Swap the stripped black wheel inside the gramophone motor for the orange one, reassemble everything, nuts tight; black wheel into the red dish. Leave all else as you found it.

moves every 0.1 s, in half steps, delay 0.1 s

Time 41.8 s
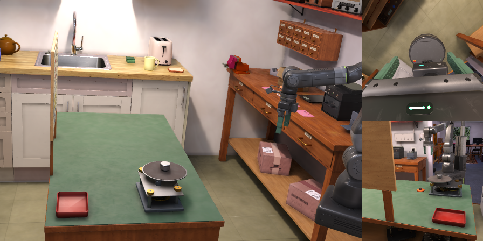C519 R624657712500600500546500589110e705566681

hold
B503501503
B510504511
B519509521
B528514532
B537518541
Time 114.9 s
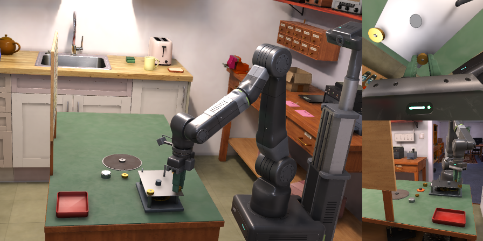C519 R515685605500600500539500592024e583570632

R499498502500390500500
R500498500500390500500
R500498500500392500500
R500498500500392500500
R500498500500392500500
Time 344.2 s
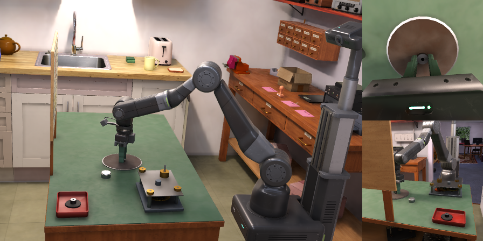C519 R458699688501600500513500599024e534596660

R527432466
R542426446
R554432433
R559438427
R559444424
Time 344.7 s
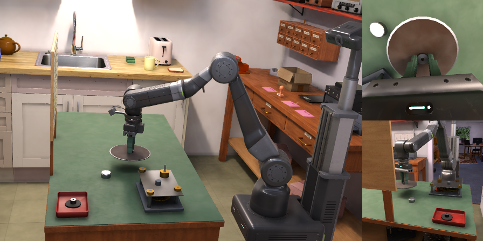C519 R468683675499600500513500599024e547585654

R560448422
R561450421
R561454421
R563460419
R564466418
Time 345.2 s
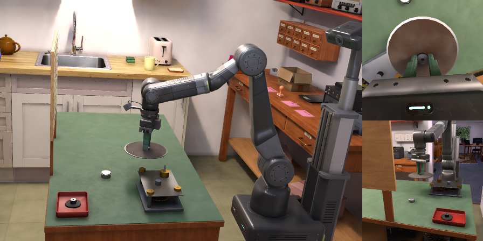C519 R485670654499600500513500599024e568574646

R565472416
R564486421
R558502428
R538518451
R520526475
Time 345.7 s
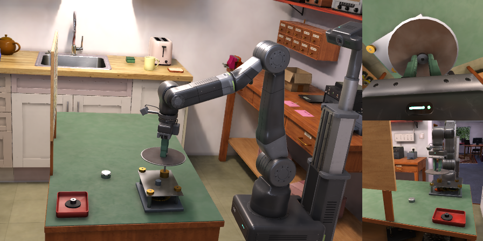C519 R501667632499600500513500599024e584569642

R508518491
hold
R502498501
hold
R502496501
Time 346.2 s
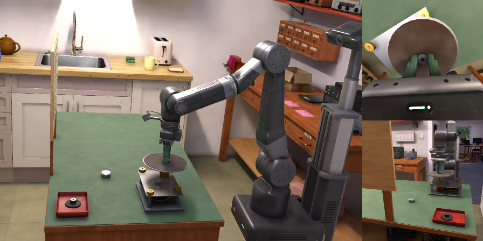C519 R503671631500600500513500599024e584569641

hold
hold
R500496503
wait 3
R503498500
R502502501
R502506501
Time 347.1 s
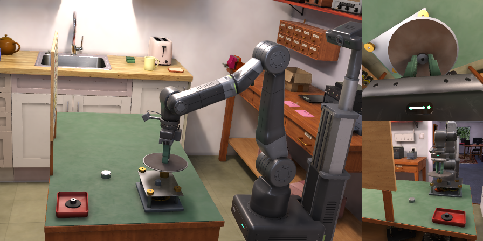C519 R503671631500600500513500599024e584569641

R502506501
R503506500
R503506500
R502506501
R502506501
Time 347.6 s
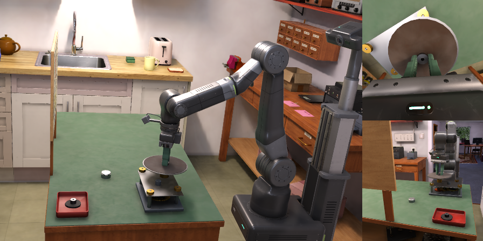C519 R503674631499600500513500599024e583569641

R502506501
R502506501
R502506501
R502506501
R502506501
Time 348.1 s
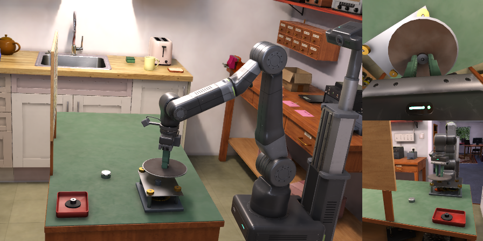C519 R503676631500600500513500599024e582570640

R502506501
R502504501
R502504501
R502504501
hold
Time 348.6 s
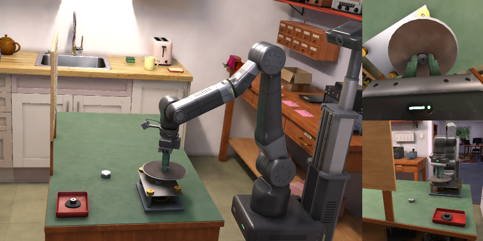C519 R503679631500600500513500599024e580570640

hold
R502500501500500500516
hold
hold
hold
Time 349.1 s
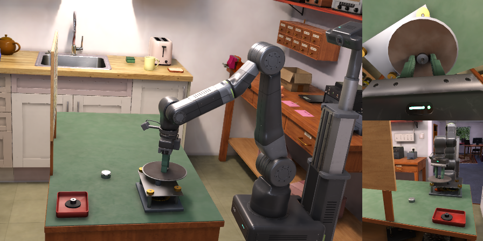C519 R503679631500600500513500599040e580570640

hold
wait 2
R501472498
R499450502500500500515
R483456507
R463476515
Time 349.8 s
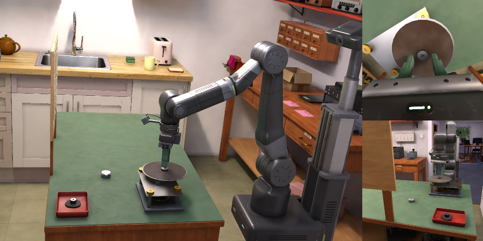C519 R502673631499600500513500599040e582569641

R436496524
R417510531
R409520534
R407524536
R410528536
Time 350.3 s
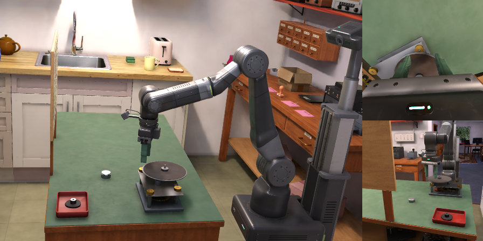C519 R481674639500600500513500599055e567574640

R412532534
R413536533
R416538533
R423544531
R431548527
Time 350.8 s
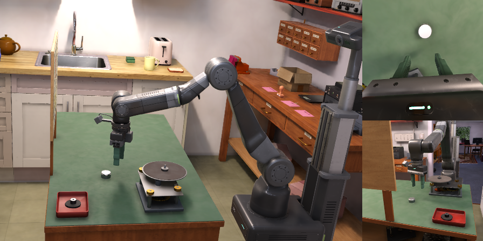C519 R456684648500600500513500599055e543588641

R452544519
R475534510
R492518503
hold
hold
